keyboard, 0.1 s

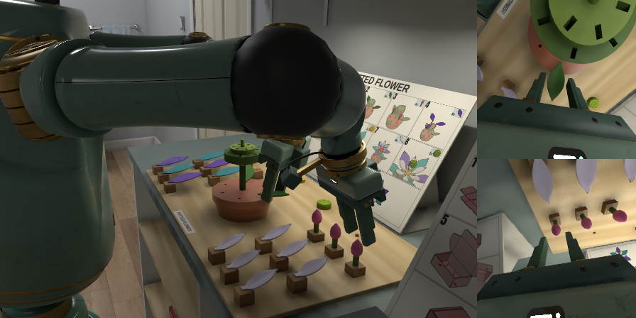R 192 345 649, 28 95 11, -37 0 93, 36. L 70 359 845, -20 97 14, 60 1 80, 41. Base. Camera 434, 0 32 95, 100 1 0

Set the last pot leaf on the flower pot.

L> d1 r1 s1
